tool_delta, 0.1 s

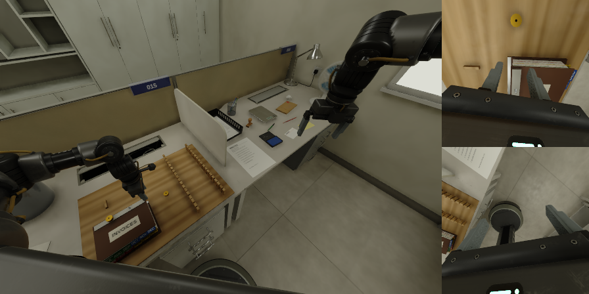R 346 348 399, 0 100 0, 99 0 -12, 110. L -361 648 322, 0 100 0, 45 0 -89, 47. Base. Camera 776, 0 72 69, 100 0 0

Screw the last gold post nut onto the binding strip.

R500500500 L530494510500500482500 B500500500
